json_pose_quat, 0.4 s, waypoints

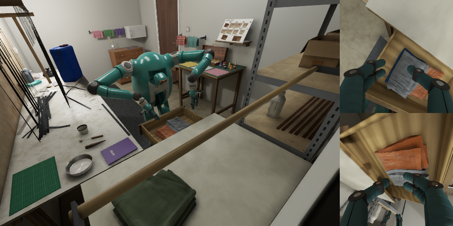R 387 -151 868, 39 46 -80, -92 15 -37, 27, tips 0 -22 146, 12 22 147, -12 22 147. L 451 158 911, 14 3 -99, 62 -78 7, 45, tips 0 32 146, 12 -30 147, -12 -30 147. Base. Camera 1324 -499 1554, -75 37 -54, 47 88 -5
{"right": {"position": [0.387, -0.151, 0.868], "rotation": [0.317, -0.653, 0.687, 0.032], "gripper": 0.027, "thumb": [0.000, -0.022, 0.146], "index": [0.012, 0.022, 0.147], "middle": [-0.012, 0.022, 0.147]}, "left": {"position": [0.451, 0.158, 0.911], "rotation": [0.011, 0.941, 0.331, 0.070], "gripper": 0.045, "thumb": [0.000, 0.032, 0.146], "index": [0.012, -0.030, 0.147], "middle": [-0.012, -0.030, 0.147]}, "base": [0.000, 0.000, 0.000]}

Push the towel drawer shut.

{"right": {"position": [0.375, -0.173, 0.863], "rotation": [0.392, -0.707, 0.589, 0.011], "gripper": 0.020, "thumb": [0.000, -0.019, 0.145], "index": [0.012, 0.018, 0.146], "middle": [-0.012, 0.019, 0.146]}, "left": {"position": [0.448, 0.165, 0.919], "rotation": [0.015, 0.922, 0.381, 0.070], "middle": [-0.012, -0.031, 0.147]}, "base": [0.000, -0.001, 0.001]}
